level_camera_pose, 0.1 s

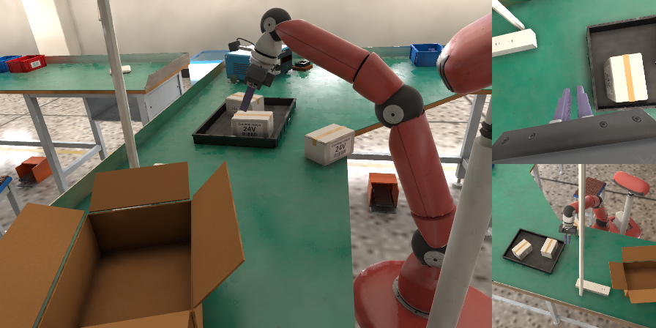R -25 321 937, -41 91 7, 17 0 99, 12. Camera 475, -3 47 88, 100 7 0
R494580484459591507517500599012

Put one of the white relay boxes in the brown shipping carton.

R494580484459591507517500599001
